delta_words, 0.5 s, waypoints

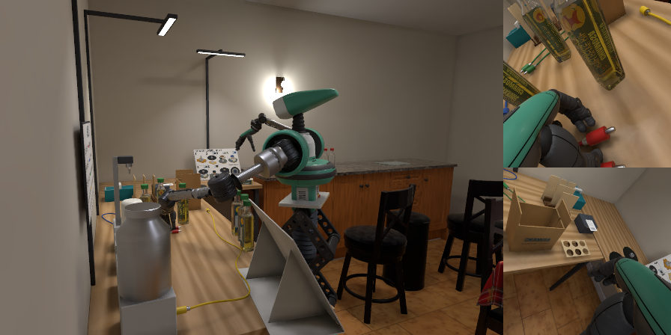R -38 189 2064, -1 100 0, -92 -1 40, 96, tips 15 -12 123, 21 106 124, 4 106 125, -13 107 122, -28 104 102. L -381 531 1553, 13 99 11, 43 5 -90, 31, tips 15 -24 124, 24 -70 125, 6 -70 125, -10 -40 66, -21 -39 60. Base. Camera 547, 0 15 99, 100 -1 0

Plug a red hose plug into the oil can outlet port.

R left 1 L up 1 away 2 tipaway 1 cw 4 tipright 2 close 1t499500501i500500500m500500500r500500500l500500500 B500500500
